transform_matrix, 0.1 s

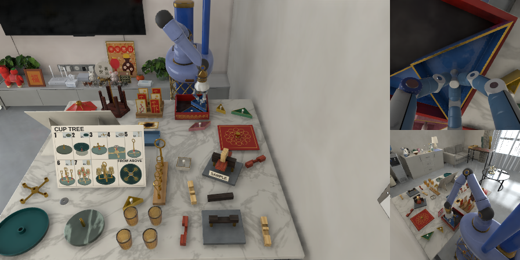R 354 115 77, -3 -1 -100, 16 99 -1, 8, tips 0 -14 146, 11 6 146, -8 4 146. Base. Camera 1782 49 1027, -77 1 -64, 1 100 0
matrix: -0.987 0.157 -0.026 0.354 0.157 0.988 -0.006 0.115 0.025 -0.010 -1.000 0.077; gripper: 0.008; thumb: 0.000 -0.014 0.146; index: 0.011 0.006 0.146; middle: -0.008 0.004 0.146
base: 0.000 0.000 0.000

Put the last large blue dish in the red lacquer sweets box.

matrix: -0.992 0.126 -0.022 0.355 0.126 0.992 -0.003 0.120 0.022 -0.005 -1.000 0.073; gripper: 0.000; thumb: 0.000 -0.001 0.139; index: -0.006 -0.005 0.135; middle: 0.007 -0.004 0.135
